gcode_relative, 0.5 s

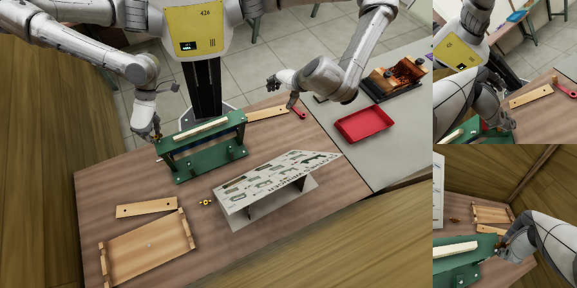R 532 -200 1082, 2 -2 -100, 89 -46 2, 6, tips 16 34 134, 17 64 135, 7 48 67, -11 46 60. L 449 274 1094, 0 -1 -100, 96 27 0, 77, tips 11 -5 134, 25 -97 136, 7 -98 136, -11 -98 131. Base. Camera 896 -8 1687, -44 2 -90, 15 99 -5

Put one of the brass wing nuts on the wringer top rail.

T1 G91 G1 X-0.9 Y-0.7 Z-7.4 A0.7 B0.0 C1.3 S0.0
T2 G91 G1 X0.0 Y0.0 Z0.0 A0.0 B0.0 C0.0 S76.3
